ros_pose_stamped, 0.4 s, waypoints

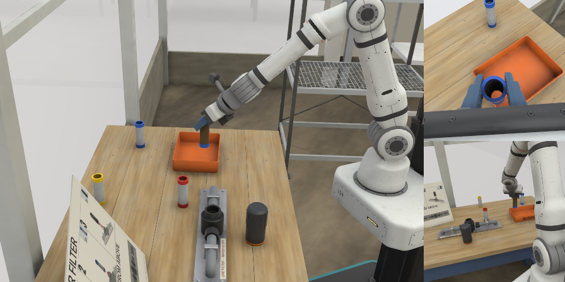R 546 -303 967, 37 -57 -73, -84 -54 -1, 31. Camera 1075 988 1676, -35 -80 -48, -92 39 3
pose: {position: {x: 0.5456, y: -0.3033, z: 0.9671}, orientation: {x: 0.816, y: -0.447, z: 0.324, w: 0.174}}
gripper: {position: 0.0308}

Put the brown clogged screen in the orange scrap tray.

pose: {position: {x: 0.5338, y: -0.3377, z: 0.9310}, orientation: {x: 0.802, y: -0.472, z: 0.318, w: 0.184}}
gripper: {position: 0.0000}
